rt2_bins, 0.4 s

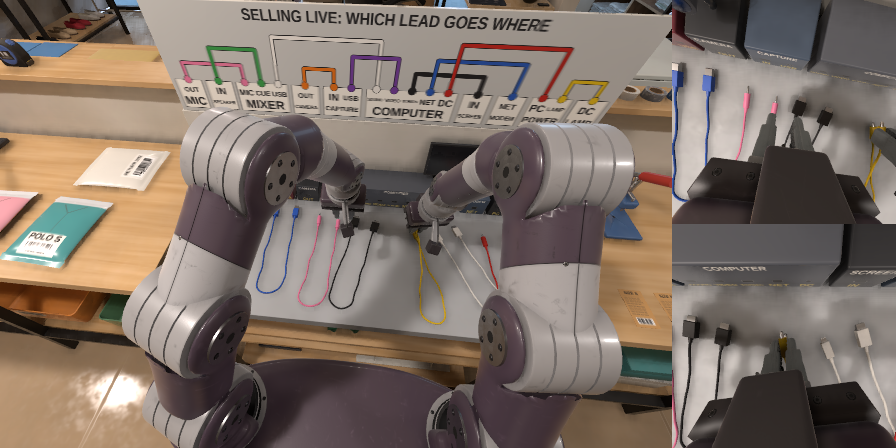R 505 -144 38, 33 8 -94, 20 -98 -1, 10. L 502 41 75, 34 0 -94, 0 -100 0, 24. Base. Camera 17 8 649, 61 7 -79, 11 -99 0

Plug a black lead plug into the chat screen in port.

0 136 108 115 128 127 120 255 128 128 128 128 128 128 191 128 128 128
